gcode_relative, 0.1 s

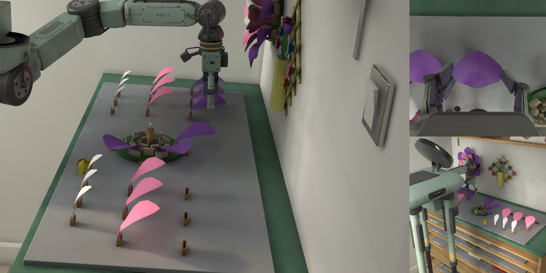R 745 243 77, 7 0 -100, 0 -100 0, 94. Base. Camera 668 -1512 695, 4 92 -39, 100 -1 8

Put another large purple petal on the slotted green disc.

G91 G1 X0.1 Y0.2 Z17.7 A0.0 B0.0 C0.0 S93.8
